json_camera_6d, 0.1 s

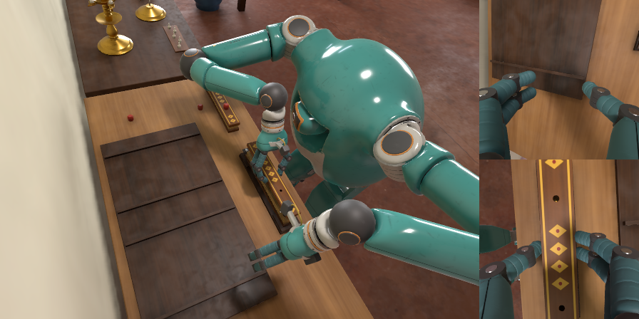R 93 42 879, 3 85 52, -91 24 -33, 37, tips 0 -28 145, 12 26 146, -12 26 146. L 65 211 660, -50 47 73, 78 -12 62, 58, tips 0 38 145, 12 -37 146, -12 -37 146. Base. Camera 793, 11 -59 -80
{"right": {"position": [0.093, 0.042, 0.879], "rotation": [0.407, 0.466, -0.786, -0.913, 0.239, -0.331], "gripper": 0.037, "thumb": [0.000, -0.028, 0.145], "index": [0.012, 0.026, 0.146], "middle": [-0.012, 0.026, 0.146]}, "left": {"position": [0.065, 0.211, 0.660], "rotation": [-0.373, -0.876, 0.305, 0.780, -0.118, 0.615], "gripper": 0.058, "thumb": [0.000, 0.038, 0.145], "index": [0.012, -0.037, 0.146], "middle": [-0.012, -0.037, 0.146]}, "base": [0.000, 0.000, 0.000]}

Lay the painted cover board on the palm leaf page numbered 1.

{"right": {"position": [0.091, 0.048, 0.886], "rotation": [0.408, 0.465, -0.786, -0.913, 0.240, -0.331], "gripper": 0.022, "thumb": [0.000, -0.013, 0.141], "index": [0.012, 0.015, 0.144], "middle": [-0.012, 0.015, 0.144]}, "left": {"position": [0.064, 0.211, 0.660], "rotation": [-0.373, -0.877, 0.304, 0.780, -0.118, 0.615], "gripper": 0.059, "thumb": [0.000, 0.039, 0.145], "index": [0.012, -0.037, 0.146], "middle": [-0.012, -0.038, 0.146]}, "base": [0.000, 0.000, 0.000]}
